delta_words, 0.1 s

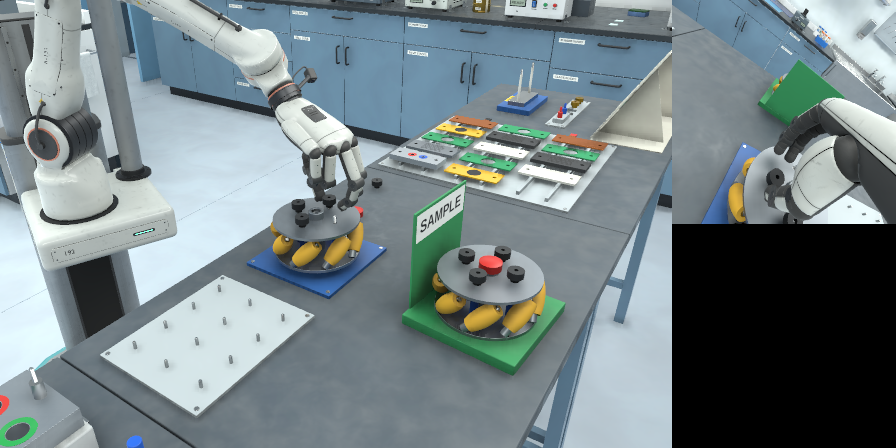R -12 496 1010, 6 100 -5, 76 -8 -65, 46, tips 20 30 177, 34 99 178, 9 97 178, -14 58 83, -31 57 76. Camera 616, -1 48 87, 100 2 0

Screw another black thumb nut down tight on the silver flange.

R right 11 up 3 tipnear 1 tipright 1 open 12t502494498i500505500m500506500r500499504l501499505
